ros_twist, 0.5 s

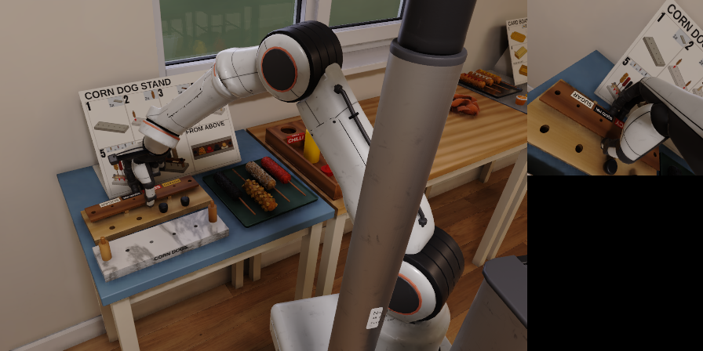R 642 419 45, 0 0 -100, 93 36 0, 50, tips 22 31 176, 34 102 178, 9 102 178, -14 58 85, -30 58 76. Base. Camera -327 346 749, 80 -21 -56, -23 -97 4

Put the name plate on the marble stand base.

twist: {linear: {x: -0.022, y: -0.006, z: 0.054}, angular: {x: 0.00, y: 0.00, z: -0.44}}
gripper: {position: 0.036}
thumb: {thumb_x: -0.002, thumb_y: -0.024, thumb_z: 0.006}
index: {index_x: 0.000, index_y: 0.011, index_z: 0.002}
middle: {middle_x: 0.001, middle_y: 0.013, middle_z: 0.003}
ring: {ring_x: -0.002, ring_y: 0.005, ring_z: -0.008}
little: {little_x: -0.001, little_y: 0.002, little_z: -0.006}
cmd_vel: {linear: {x: 0.000, y: 0.000}, angular: {z: 0.000}}
